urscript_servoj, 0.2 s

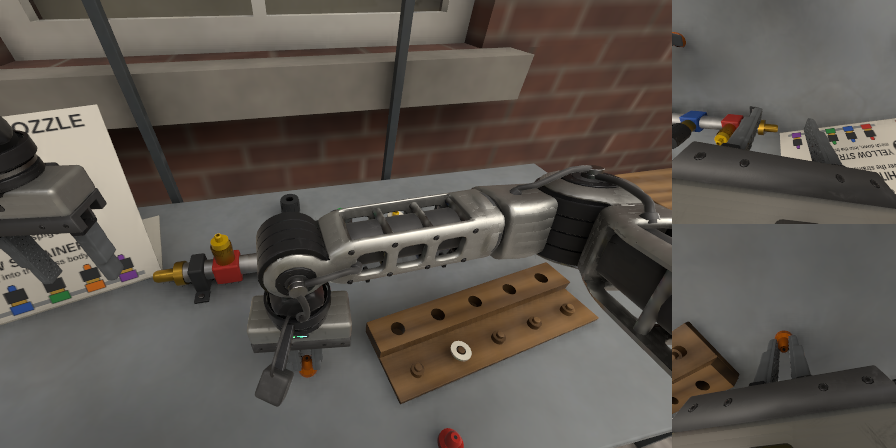R joints 78 13 -92 111 -103 90 -81, 313 19 845, 0 0 -100, 1 100 0, 15. L joints 103 66 -89 119 -79 99 -127, 370 270 990, 0 0 -100, 0 100 0, 60. Torso joints 367. Base. Camera 124 -7 1249, 76 -6 -65, -8 -100 0
servoj([1.3631, 0.2224, -1.6089, 1.9442, -1.7922, 1.5687, -1.4088]) # right
rq_move(221) # right
servoj([1.7900, 1.1577, -1.5479, 2.0769, -1.3863, 1.7192, -2.2086]) # left
rq_move(117) # left
set_torso([0.367])
set_base([0.000, 0.000, 0.0000])

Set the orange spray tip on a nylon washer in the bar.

servoj([1.3809, 0.2313, -1.5904, 1.9488, -1.7678, 1.5819, -1.4166]) # right
rq_move(231) # right
servoj([1.7845, 1.1166, -1.5482, 2.0266, -1.3864, 1.7236, -2.2085]) # left
set_base([0.000, 0.000, 0.0003])
